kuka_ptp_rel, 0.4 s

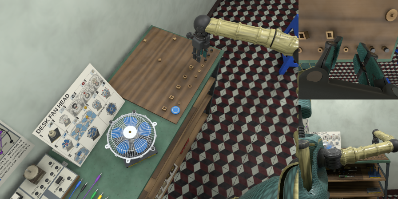R joints 101 63 82 86 -85 -92 28, 791 -520 86, -1 0 -100, -9 -100 0, 38. Torso joints 559. Base. Camera 247 274 1201, 43 -30 -85, -71 -70 -11

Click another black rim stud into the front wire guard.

PTP_REL {A1 -1.50, A2 1.73, A3 0.91, A4 -2.06, A5 -1.01, A6 0.55, A7 -3.08}
SET_torso({t1 3.8})
